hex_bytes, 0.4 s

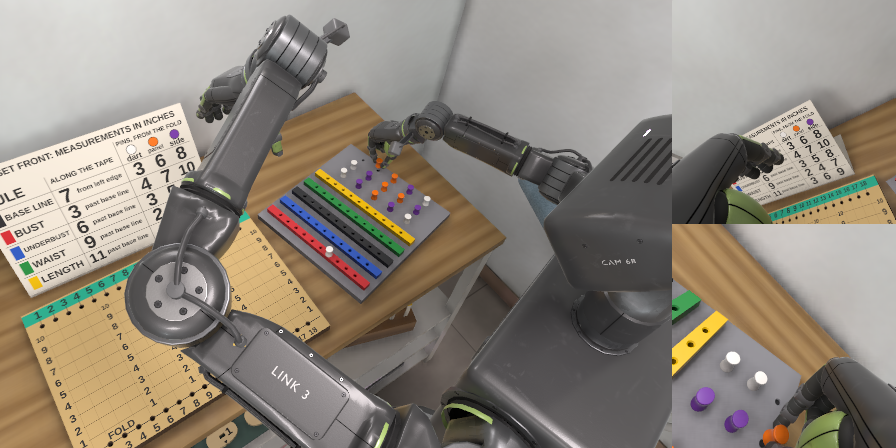R 172 937 884, 0 100 1, -73 -1 68, 2, tips 15 33 124, 16 57 125, 7 44 65, -10 41 58, -21 41 53. L -93 558 582, 0 100 0, 74 0 -67, 96, tips 15 12 123, 21 -106 124, 4 -106 125, -13 -107 122, -28 -104 102. Base. Camera 988, 6 81 59, 100 -7 0

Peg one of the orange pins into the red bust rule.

B107E16A5800800800FFB80080080080080080080180E7F97F480A7F7800800800800800800800800800000800800800800800800800800800800800800800800800800800800
